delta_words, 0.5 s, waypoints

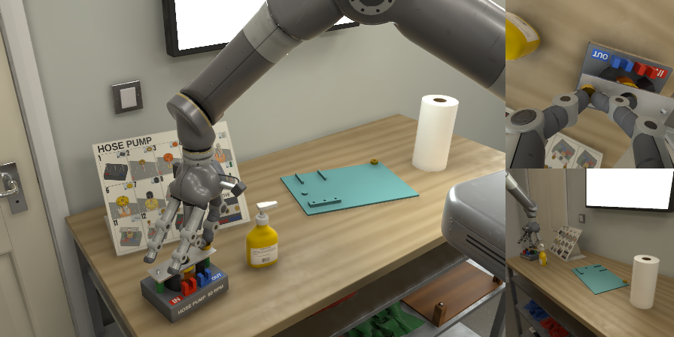R -108 584 825, 0 100 -1, -56 -1 -83, 1, tips 0 -13 176, 30 125 157, 0 11 179, -30 125 157. Base. Camera 1535, -1 46 89, 100 1 0

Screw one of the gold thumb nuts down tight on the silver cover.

R down 3 away 2 cw 55 close 1t500514493i500489508m500475488r500490508 B499500500
